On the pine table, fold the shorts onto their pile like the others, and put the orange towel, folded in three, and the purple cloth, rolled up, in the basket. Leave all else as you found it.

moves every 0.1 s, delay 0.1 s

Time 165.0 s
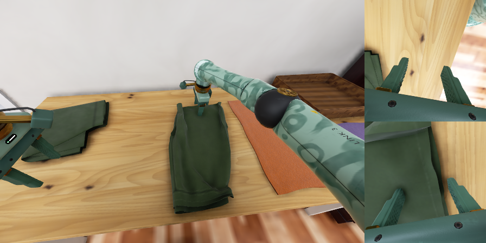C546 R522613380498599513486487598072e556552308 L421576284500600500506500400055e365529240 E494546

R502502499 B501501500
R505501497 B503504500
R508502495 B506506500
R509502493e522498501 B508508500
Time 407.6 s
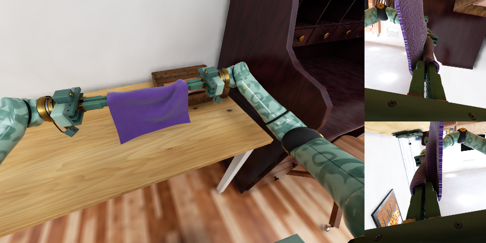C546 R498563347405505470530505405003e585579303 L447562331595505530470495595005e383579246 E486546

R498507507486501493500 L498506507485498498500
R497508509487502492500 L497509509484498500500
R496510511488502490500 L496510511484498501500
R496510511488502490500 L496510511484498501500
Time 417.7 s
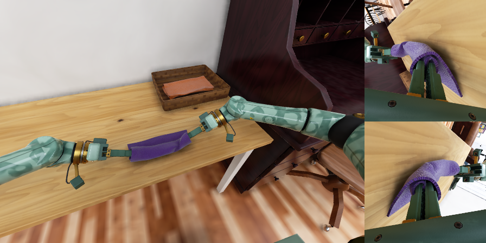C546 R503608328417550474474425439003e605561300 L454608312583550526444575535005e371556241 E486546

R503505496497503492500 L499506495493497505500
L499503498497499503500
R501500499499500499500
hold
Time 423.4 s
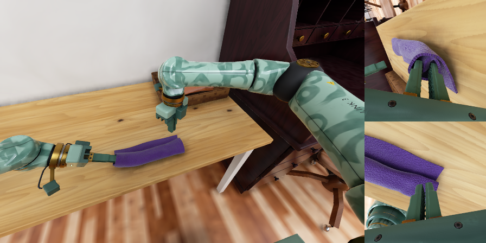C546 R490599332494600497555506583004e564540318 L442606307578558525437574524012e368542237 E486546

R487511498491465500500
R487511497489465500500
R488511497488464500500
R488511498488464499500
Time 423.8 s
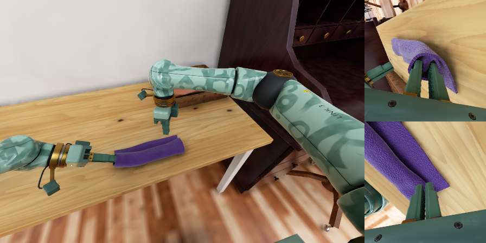C546 R484603332500599484508516598004e554547318 L442606307578558525437574524012e368542237 E486546

R491509499491472500500
R495504499496486500500
hold
hold
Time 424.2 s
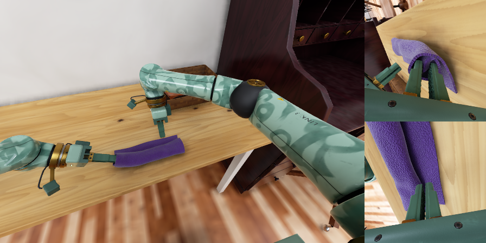C546 R481606331509595472471530591004e542551316 L442606307578558525437574524012e368542237 E486546

hold
R500504500
R500509500
R500512500
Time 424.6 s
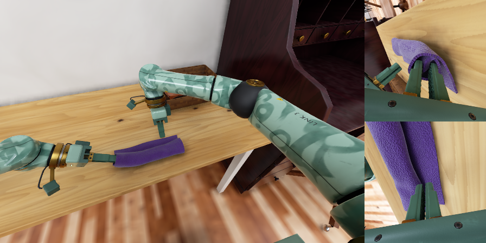C546 R481607331509596472471529591004e542551316 L442606307578558525437574524012e368542237 E486546

R500511500
R500511499
R500511500
R500511500
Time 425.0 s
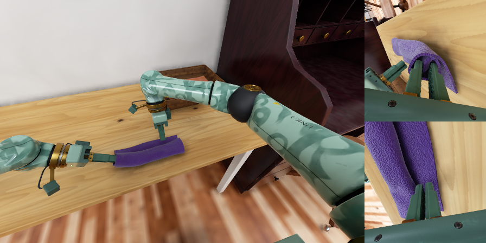C546 R481612331509596472471530591004e541554315 L442606307578558525437574524012e368542237 E486546

R500510500
R500506500
hold
hold
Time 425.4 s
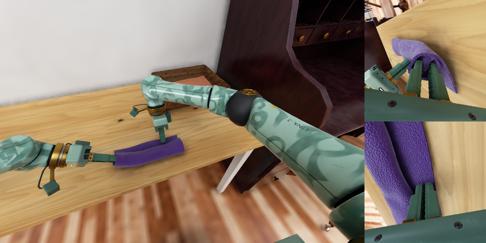C546 R481616332509596472471529591003e540556315 L442606307578558525437574524012e368542237 E486546

hold
L497499499
L494498498
L493498498
L493498498
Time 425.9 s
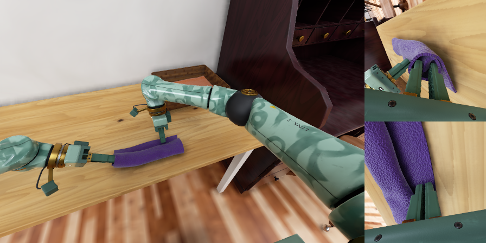C546 R481616332509596472471529591003e540556315 L440606306578558525437574524012e367542236 E486546

L493498498
L493497497
L493497497
L492498498
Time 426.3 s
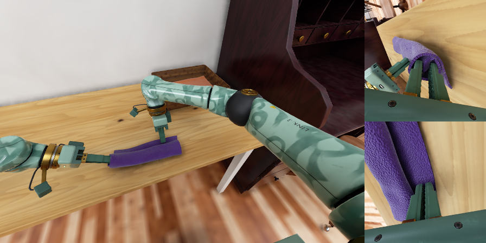C546 R481616332509596472471529591003e540556315 L437605305578558525437574524012e366542234 E486546

L493498498
L494498498
L496498498
hold
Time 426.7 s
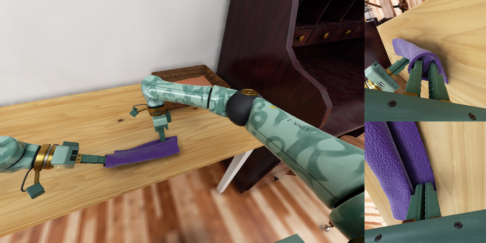C546 R481616332509596472471529591003e540556315 L435604305578558525437574524012e366542231 E486546

hold
L500500500
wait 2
L500500501
hold
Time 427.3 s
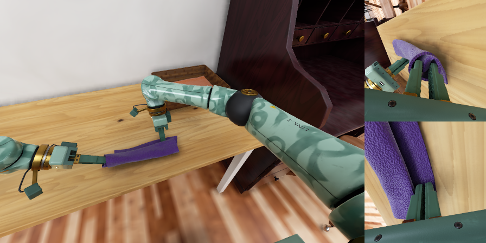C546 R481616332509596472471529591003e540556315 L434604304578558525437574524012e366542231 E486546

hold
hold
L500500500500500500494
L500500500500500500494
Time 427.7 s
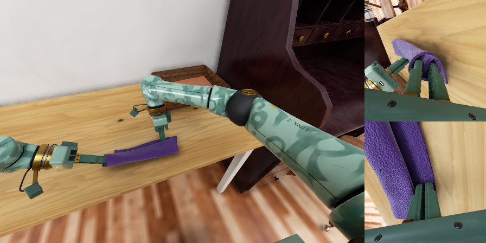C546 R481616332509596472471529591003e540556315 L434605305578558525437574524008e366542231 E486546

hold
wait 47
L502502500
L505505499
L508508499501500500500
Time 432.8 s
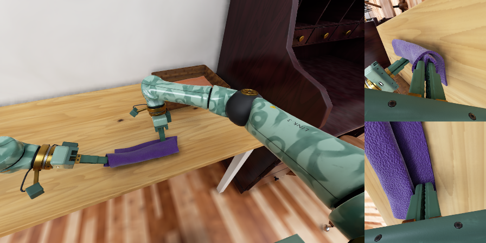C546 R481616332509596472471529591003e540556315 L435605305578558525437574524005e366542232 E486546

L509509499e502501507
L509509499501501500500
L509509500
R501502499503500501500 L508508499
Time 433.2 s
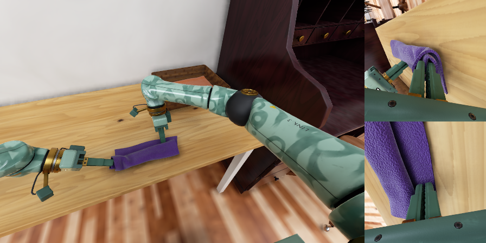C546 R481616332509596472471529591003e540556315 L438609304578558525437574526005e367543234 E486546

R501502499509501503500 L506505498
R501502498512501504509
R502501497511500504500 L501500499
R502501496508500503508
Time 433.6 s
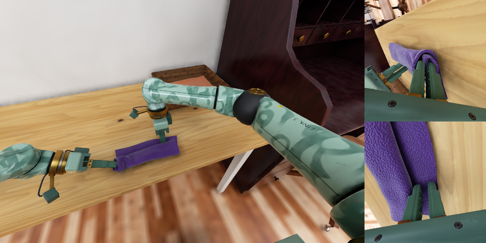C546 R481616331505599484471517594012e545557316 L440611304578558525437574526005e367544235 E486546

R502501496
R502501495502500500507
R502500495501500500500
R502501496
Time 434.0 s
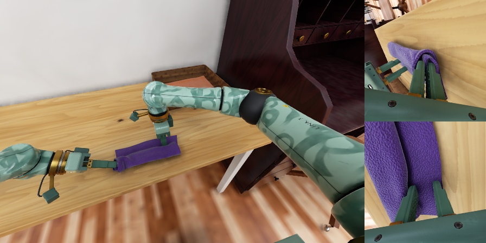C546 R481616330503599491470510595026e549557316 L440611304578558525437574526005e367544235 E486546

hold
R501500499500500500500
hold
R500501499
R499495500500500500494
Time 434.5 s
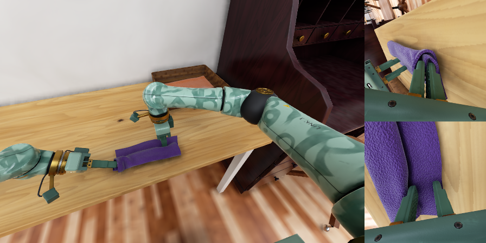C546 R481616329503600491470510595026e550557316 L440611304578558525437574526005e367544235 E486546

R498486502
R494480499500500500490
R488480492500500500497
R484481486501500500496
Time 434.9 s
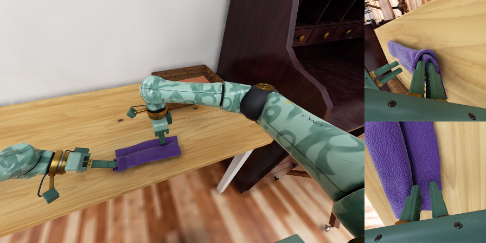C546 R480610329503600491470509595016e549554317 L440611304578558525437574526005e367544235 E486546

R483483484
R482487483501500501500
R479494481502500501500
R476498480502500501497
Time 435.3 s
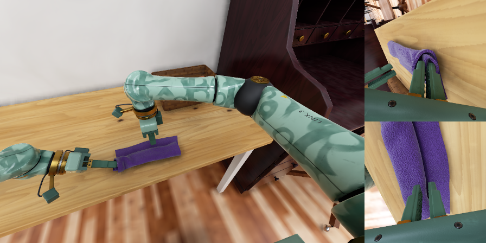C546 R472604323502600493470508595012e544549316 L440611304578558525437574526005e367544235 E486546

R475500479502500501500
R476501479502500501500
R476501479502500501500
R479503482502500501500
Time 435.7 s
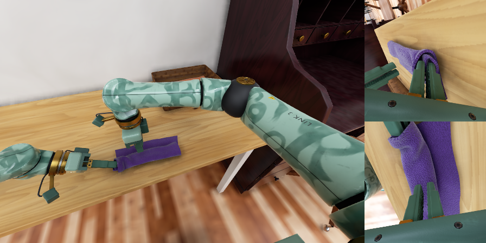C546 R461604314501600496470504595008e535548314 L440611304578558525437574526005e367544235 E486546

R486507487502500501500
R491510492502500501503
R492511493502500501503
R494511495502500500497
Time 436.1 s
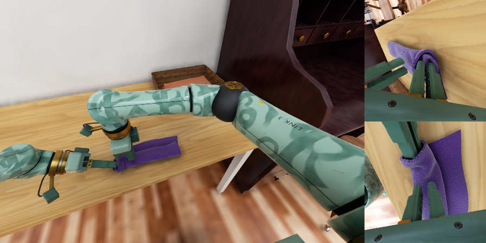C546 R455608309500600499470501595011e528550311 L440611304578558525437574526005e367544235 E486546

R497511497501500500500
R499511499
R500510500
R501507500
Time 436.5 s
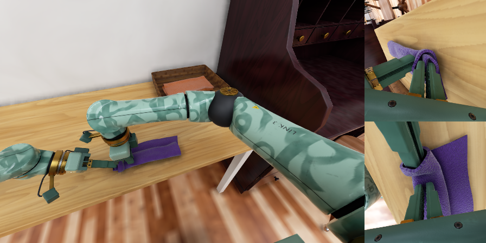C546 R454613308500600500470500595006e526553310 L440611304578558525437574526005e367544235 E486546

R501504499
hold
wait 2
L498500499
L496500498500500501507
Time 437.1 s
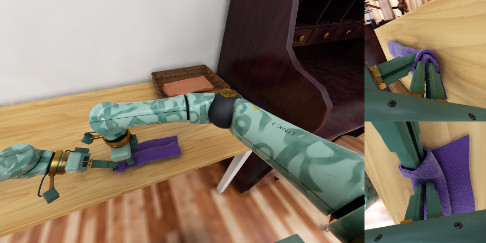C546 R454614308500600500470500595006e527554310 L440611304578558525437574526005e367544235 E486546

L496499498
hold
hold
hold
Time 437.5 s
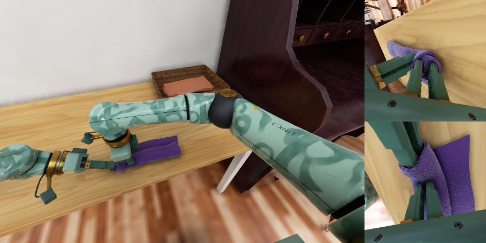C546 R454614308500600500470500595006e527554310 L439611303577558525437573526011e367544234 E486546

L496499499501500500500
L491499497501501500500
L489499496501501500500
L490499496501501500500
L490499496501501500500
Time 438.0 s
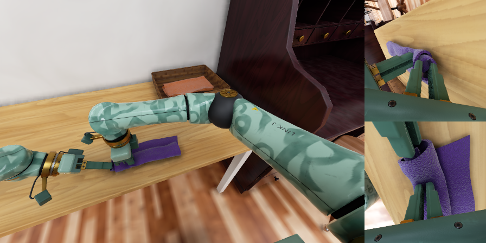C546 R454614308500600500470500595006e527554310 L436611302578558525437573527012e366544232 E486546

L489498496501501501500
L487496496503502502500
L486494496504503503500
L485493495504504504500
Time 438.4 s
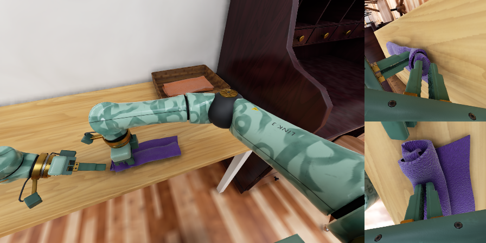C546 R454614308500600500470500595006e527554310 L431610301577558525437571530012e365544228 E486546

L486493495504504504500
L491496497503503502500
hold
hold
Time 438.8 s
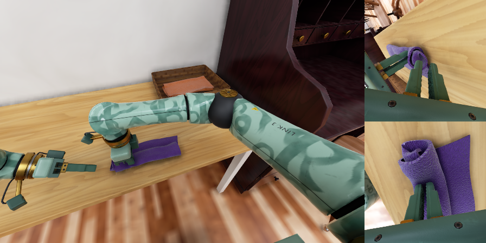C546 R454614308500600500470500595006e527554310 L425608299576561524435566537012e364543224 E486546

hold
hold
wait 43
R501497500 L500495499508509507503
R502492500 L500491499515519513500
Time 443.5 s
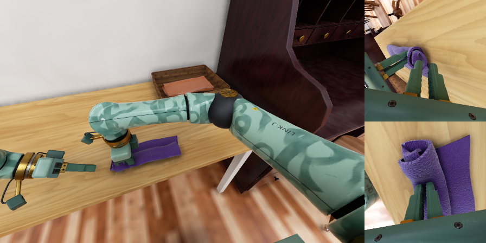C546 R454614308500600500470500595006e527554310 L425608299576560524435567537012e364543224 E486546

R503490500 L500489499519523516500
R503489501 L500490499519523516500
R502488501 L499490499519523516500
R502488500500500500503 L499490499519523516503
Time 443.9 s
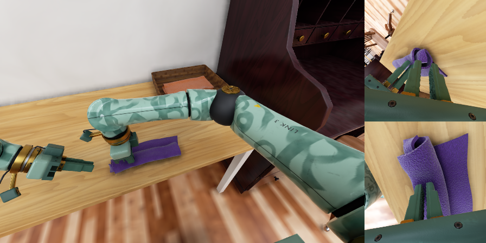C546 R455610308500600500470500595006e527551311 L425604299569570518440540570015e364541225 E486546

R503489500 L499490499519523516500e501490503
R504490501 L499490500518524516500
R507491501501500500500 L501492500515526514500
R511493501502500501504 L503495499512528513503
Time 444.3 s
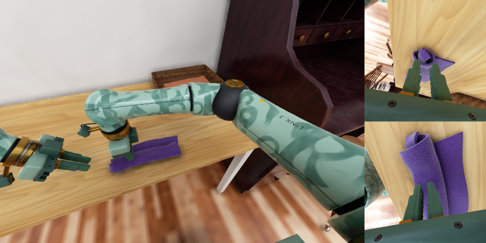C546 R456605309500600500470500595008e529548312 L425599298557580517463506593018e365537226 E486546

R513494502 L504496499511529512500
R513494503502500500500 L505496500511529512500
R513493503502500500500 L504497500511529512500
R513494502502500501504 L504496500511529512500
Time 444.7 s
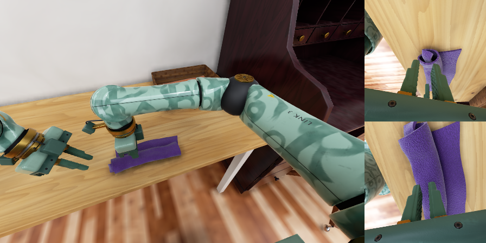C546 R461603310499600503470497595012e534546314 L426597298547588510506486599021e366535231 E486546

R513494503502500501500 L504496500511530512500
R513494502502500500500 L504496500511530513503
R513493502502500500500 L503496500511529513500
R513494502502500500504 L503496501510529512500
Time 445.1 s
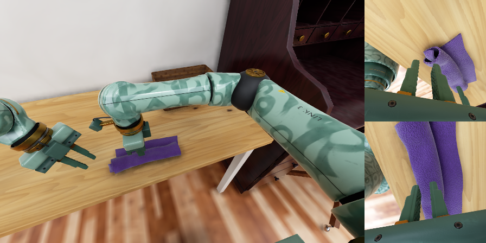C546 R466600311498600506470494595016e539544316 L428596299534594507550476583024e368533237 E486546

R513496502502500501500 L506498501508530509500e506493513
R512499502502500501500 L508500500505532508503e508495517
R512500502502500501500 L508501500503532507500
R512500502502500500504 L508501500503532506500
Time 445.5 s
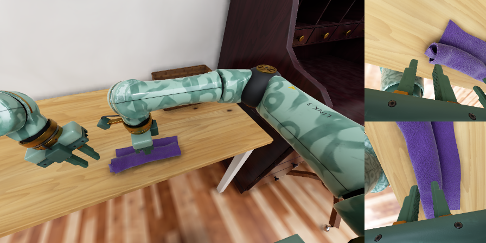C546 R471599312497600509470490595020e545543317 L430595299523597506584477549027e371531243 E486546

R512499502502500500500 L509501501503532506500
R512499501502500500500 L509501501504532507500
R512499502502500501500 L509501501504532507500
R511500502502500501504 L508500501504532507503
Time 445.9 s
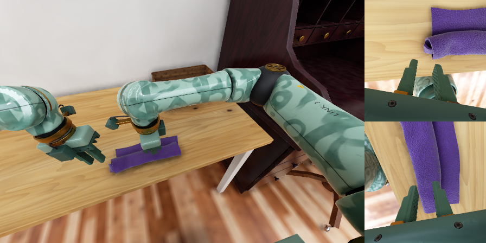C546 R476599313496599512470487595024e550542318 L434596300515599501599485504027e374531250 E486546

R511500502502500500500 L508500501503532507500
R512500501502500500500 L509501501504532507500
R512501501503500501500 L511504502506533508500
R511502500504500501504 L514506501508533509503
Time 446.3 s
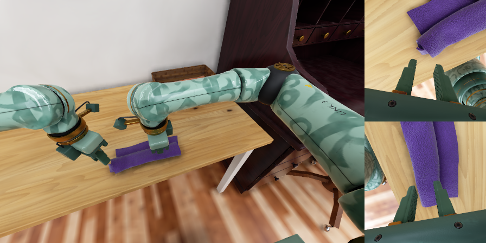C546 R481599314496599515470484594028e555542318 L437596300505600502590496458030e378532256 E486546

R510503500504500501500 L516507501509534510500
R510503499504500501500 L516507502509535510500
R511504499504500501500 L516507502509535509500
R510504499503500501500 L516506502509532508500
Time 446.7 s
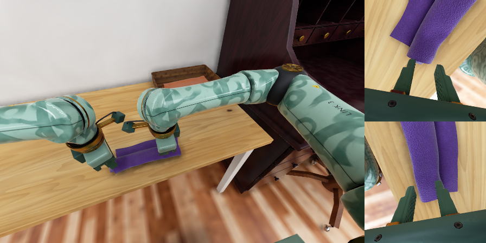C546 R485600314494598521471478593032e560543318 L443600301495599513558514420033e383534262 E486546

R506502500502500501500 L510504501506520506500
hold
L500500499
hold
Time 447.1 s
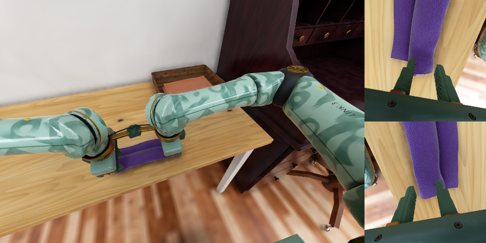C546 R488601314492597524471475592032e563544318 L447601302492597524529525408033e385536265 E486546

hold
hold
R500508499 L500508500
R500516499501500500500e500516499 L500516500501500500500
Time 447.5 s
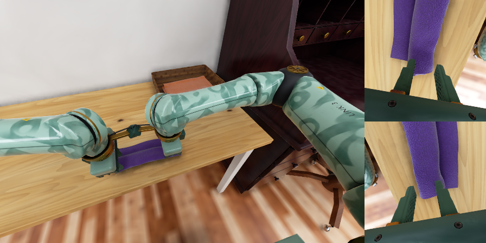C546 R488602314492597524471475592032e563544318 L447602302492597524530525408033e385537265 E486546

R500520500 L501520501
R500519500502500501500 L501518501502500500500
R501516499 L500516500
R501513499 L500513499
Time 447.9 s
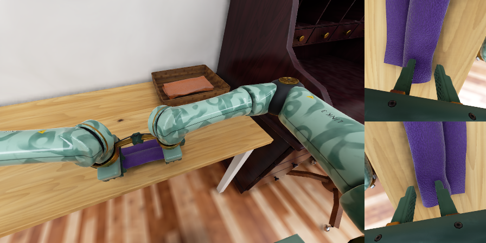C546 R488610314492596526471473592032e563550318 L447610302492596525530527408033e385542266 E486546

R500511500 L500511499
R500510500500500500494 L500509499500500500493
R500506501501500500500 L500506501501500500500
R499502502502500501491 L500502502502500500487
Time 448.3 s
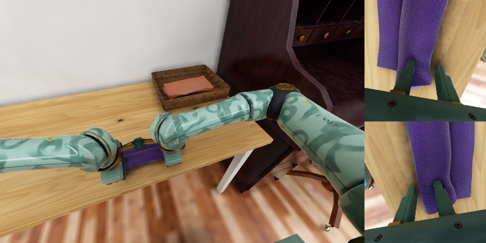C546 R488615314492596526471473592027e563554317 L447615302492596526530527408033e385546266 E486546

R499500502502500501500 L499500503503500501500
R499500503502500501493 L499499503503500501482
R499499503502500500500 L499500503
R499499503502500500495 L499500503501500500493
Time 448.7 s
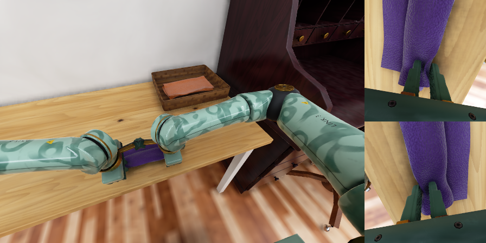C546 R488615315491595529471470591014e563555317 L447615304491595529529531409015e385546266 E486546

R499499503 L499500503
L499499502
R500500501
hold
